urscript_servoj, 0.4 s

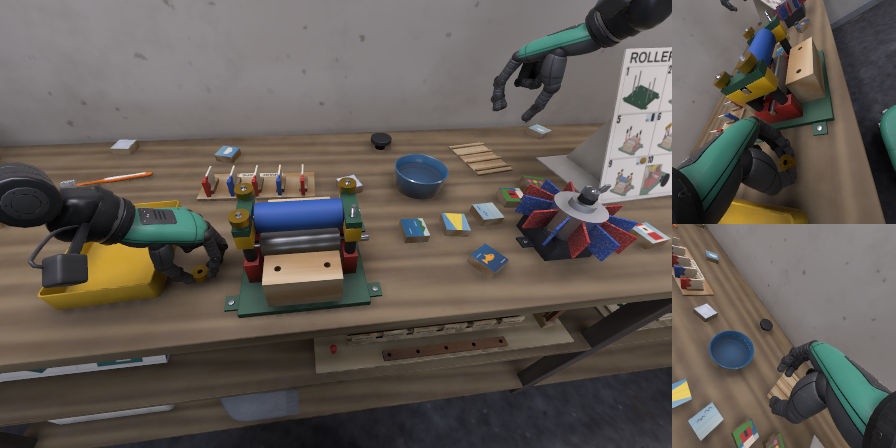R joints 124 63 -103 71 109 -66 -18, 618 -394 192, 1 1 -100, 91 42 1, 38, tips 15 21 124, 24 73 126, 6 73 125, -10 40 66, -21 39 60. L joints 118 71 -117 122 101 -43 -18, 441 166 20, -1 0 -100, -47 88 1, 19, tips 15 -28 124, 24 -59 125, 6 -64 125, -10 -40 65, -21 -39 59. Torso joints 204. Base. Head -7 36. Camera 162 -11 394, 69 -10 -71, -12 -99 2
servoj([2.1636, 1.0997, -1.7994, 1.2455, 1.9030, -1.1453, -0.3189]) # right
rq_move(155) # right
set_thumb([0.015, 0.021, 0.124]) # right
set_index([0.024, 0.073, 0.126]) # right
set_middle([0.006, 0.073, 0.125]) # right
set_ring([-0.010, 0.040, 0.066]) # right
set_little([-0.021, 0.039, 0.060]) # right
servoj([2.0612, 1.2477, -2.0507, 2.1328, 1.7589, -0.7499, -0.3212]) # left
rq_move(205) # left
set_thumb([0.015, -0.028, 0.124]) # left
set_index([0.024, -0.059, 0.125]) # left
set_middle([0.006, -0.064, 0.125]) # left
set_ring([-0.010, -0.040, 0.065]) # left
set_little([-0.021, -0.039, 0.059]) # left
set_torso([0.204])
set_base([0.000, 0.000, 0.0000])
set_head([-0.1215, 0.6211])

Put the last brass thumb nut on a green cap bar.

rq_move(154) # right
set_thumb([0.015, 0.020, 0.124]) # right
set_index([0.024, 0.074, 0.125]) # right
servoj([2.1464, 1.2475, -1.9326, 2.1381, 1.8682, -0.9031, -0.2975]) # left
rq_move(247) # left
set_thumb([0.016, -0.039, 0.121]) # left
set_index([0.022, -0.053, 0.123]) # left
set_middle([0.006, -0.058, 0.123]) # left
set_ring([-0.010, -0.040, 0.060]) # left
set_little([-0.020, -0.039, 0.055]) # left
set_base([0.000, 0.000, 0.0001])
set_head([-0.1233, 0.6210])
